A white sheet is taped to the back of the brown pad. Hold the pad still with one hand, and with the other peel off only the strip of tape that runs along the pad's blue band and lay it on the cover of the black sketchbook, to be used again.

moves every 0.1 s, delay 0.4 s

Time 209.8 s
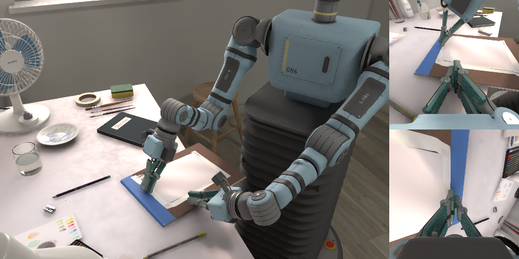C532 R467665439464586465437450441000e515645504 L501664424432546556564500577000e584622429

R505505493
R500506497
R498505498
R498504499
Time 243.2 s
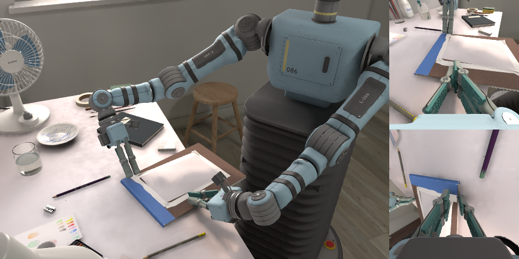C532 R451666457538581455447558562020e482618511 L501664424431546556564501577000e584622429

R499500498
L499509500
R499500498
R499500498
R499500497
R499500497
hold
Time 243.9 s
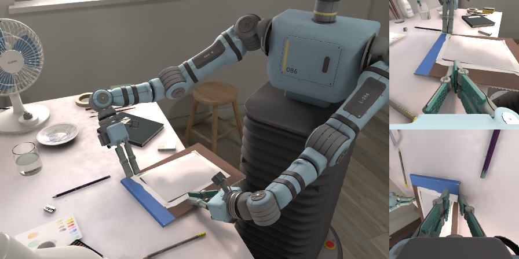C532 R452666456537581455448559562020e482619511 L501664424432546557564500577000e584622429

R499500497
hold
hold
R499500498
L499509501
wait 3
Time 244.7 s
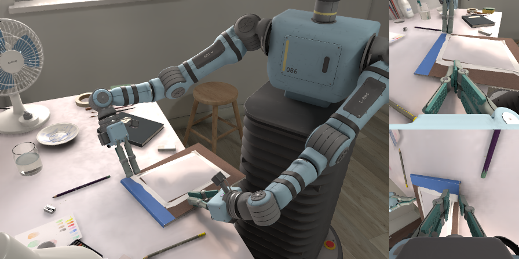C532 R452665456537581455448558562020e482618511 L501664424432546557564500577000e584622429

hold
hold
R499501498 L499509500
hold
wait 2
